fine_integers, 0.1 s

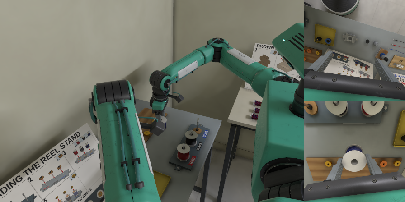R 545 -191 947, 1 1 -100, -9 100 1, 57. L 465 286 1168, 0 0 -100, 0 100 0, 110. Base. Camera 228 643 1644, 33 -77 -55, -93 -37 -3
54488,-19078,94748,-1392,31277,143,5675,46452,28585,116831,3,-31392,22,11000,0,0,0

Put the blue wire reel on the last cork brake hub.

50412,-22753,95373,-1395,31334,120,4405,46426,28580,116840,2,-31406,5,11000,2,0,-1
